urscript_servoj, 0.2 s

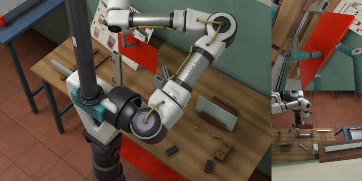R joints 115 8 -84 127 98 -93 120, 379 130 462, 32 0 -95, 95 0 32, 28, tips 0 7 192, 22 16 200, -21 16 200. Torso joints 420. Base. Camera -484 -554 1569, 48 38 -79, 62 -79 0
servoj([2.0004, 0.1419, -1.4632, 2.2247, 1.7145, -1.6154, 2.0916])
rq_move(215)
set_thumb([0.000, 0.007, 0.192])
set_index([0.022, 0.016, 0.200])
set_middle([-0.021, 0.016, 0.200])
set_torso([0.420])
set_base([0.000, 0.000, 0.0000])

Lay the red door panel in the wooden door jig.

servoj([1.9956, 0.1390, -1.4769, 2.2495, 1.6934, -1.6098, 2.1169])
rq_move(200)
set_thumb([0.000, 0.036, 0.175])
set_index([0.018, -0.010, 0.194])
set_middle([-0.016, -0.011, 0.194])
